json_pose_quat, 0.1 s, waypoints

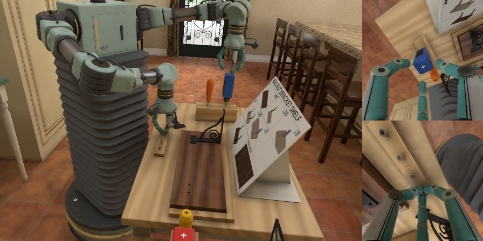R 410 12 35, 0 0 -100, -92 39 0, 6, tips 0 -10 146, 10 5 146, -10 5 146. L 498 336 252, 0 0 -100, 63 -78 0, 60, tips 0 38 146, 33 -19 146, -33 -19 146. Base. Camera 1072 -673 589, -57 68 -47, 75 66 4
{"right": {"position": [0.410, 0.012, 0.035], "rotation": [0.001, -0.552, 0.834, 0.001], "gripper": 0.006, "thumb": [0.000, -0.010, 0.146], "index": [0.010, 0.005, 0.146], "middle": [-0.010, 0.005, 0.146]}, "left": {"position": [0.498, 0.336, 0.252], "rotation": [0.000, 0.943, 0.333, -0.001], "gripper": 0.060, "thumb": [0.000, 0.038, 0.146], "index": [0.033, -0.019, 0.146], "middle": [-0.033, -0.019, 0.146]}, "base": [0.000, 0.000, 0.000]}

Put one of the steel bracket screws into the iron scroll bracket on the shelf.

{"right": {"position": [0.439, 0.025, 0.072], "gripper": 0.000, "thumb": [0.000, -0.005, 0.144], "index": [0.003, 0.001, 0.143], "middle": [-0.003, 0.002, 0.143]}, "left": {"gripper": 0.059, "index": [0.032, -0.019, 0.146]}}
